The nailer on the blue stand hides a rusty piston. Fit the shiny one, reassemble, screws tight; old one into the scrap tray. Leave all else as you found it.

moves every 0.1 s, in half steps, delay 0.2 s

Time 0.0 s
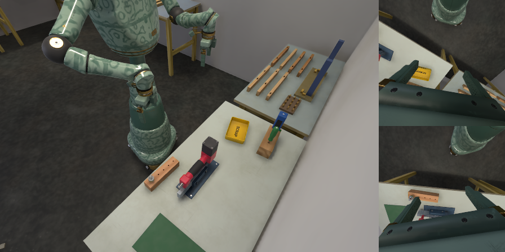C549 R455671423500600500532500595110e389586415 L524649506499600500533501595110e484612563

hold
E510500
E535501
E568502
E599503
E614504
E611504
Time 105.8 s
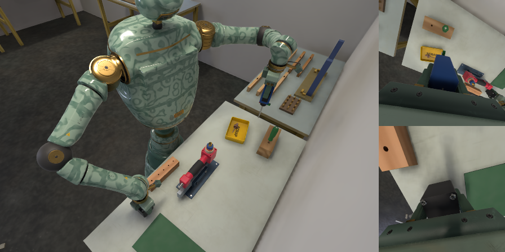C549 R454727334500600499579499438058e398628336 L589645431500600500457500410042e593610501

R528398522
R540404533
R550410540
R559420548
R565428553e552488477
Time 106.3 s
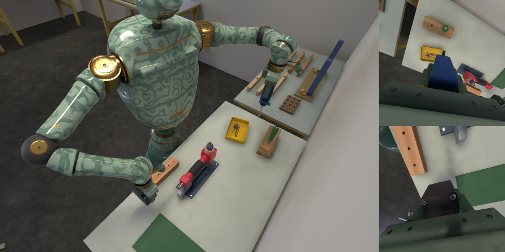C549 R462704340500600499579499438058e396619334 L589645431500600500457500410042e593610501

R570436557e568490475
R573440557
R574440558
R574440558501500499500
R573440559
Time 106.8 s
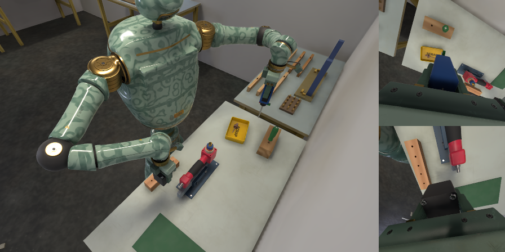C549 R480687354500600499578500438058e414617329 L589645431501600500457500410042e593610501

R571440558
R573440559
R573440559
R574442558
R573442557
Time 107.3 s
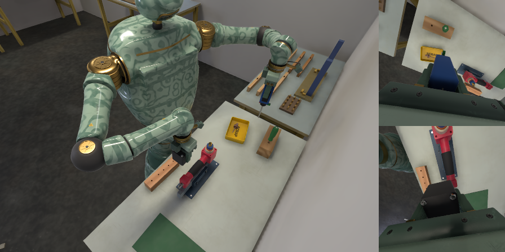C549 R499672369500600499578500438058e439613328 L589645431501600500457500410042e593610501

R574448561
R577460563501498499500
R577488563
R574518558
R558556546
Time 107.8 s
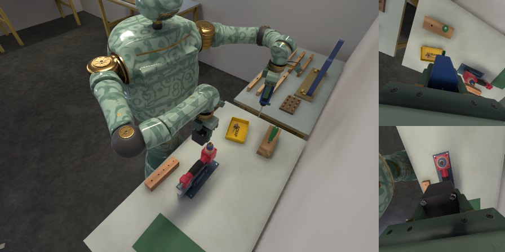C549 R519662385500600500579500439058e465608337 L589645431501600500457500410042e593610501

R539584532e536560535
R518596516
R506592505
R500572500
R497550500500500500500
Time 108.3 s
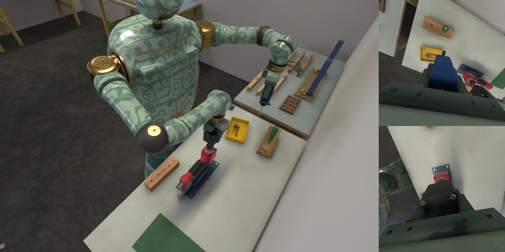C549 R528683393500600500579500439058e474620345 L589645431500600500457500410042e593610501

R499532499
R497522500
R497512500
hold
R499498499
